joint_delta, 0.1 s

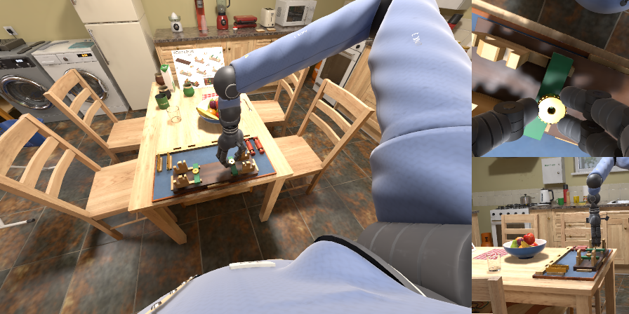R joints 111 33 -116 128 -69 5 74, 587 -121 109, 0 -1 -100, -30 95 -1, 19, tips 0 -23 176, 15 19 178, -15 18 178. Torso joints 608. Base. Camera 132 -23 670, 63 -16 -76, -25 -97 0

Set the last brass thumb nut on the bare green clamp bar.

R498503500501502496497485t500506498i500496498m500494498
